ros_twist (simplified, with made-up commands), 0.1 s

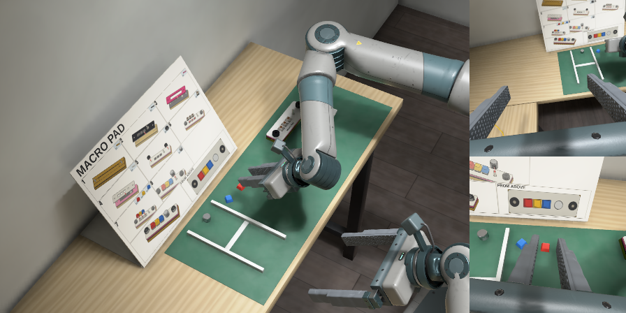R 651 -272 62, 56 -52 -65, -68 -74 0, 29. L 534 154 320, 69 -43 -58, -57 -82 -7, 128. Base. Camera 721 806 1423, -2 -64 -76, -100 8 -4

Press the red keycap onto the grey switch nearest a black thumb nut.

right_twist: {linear: {x: 0.025, y: -0.034, z: -0.061}, angular: {x: 0.00, y: 0.00, z: 0.00}}
right_gripper: {position: 0.029}
left_twist: {linear: {x: 0.000, y: 0.000, z: 0.000}, angular: {x: 0.00, y: 0.00, z: 0.00}}
left_gripper: {position: 0.128}
cmd_vel: {linear: {x: 0.000, y: 0.000}, angular: {z: 0.00}}
